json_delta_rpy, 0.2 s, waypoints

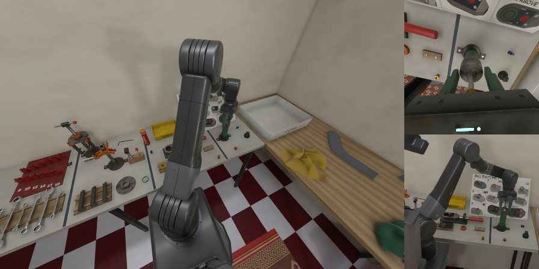R 472 -417 166, 0 0 -100, 40 -92 0, 53. Camera -78 -31 719, 64 -25 -72, -36 -93 0

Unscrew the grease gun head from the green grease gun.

{"arm": {"position": {"x": -0.4, "y": 0.2, "z": -0.4}, "rotation": {"roll": -0.1, "pitch": -0.1, "yaw": -0.2}, "grip": 0.33}}
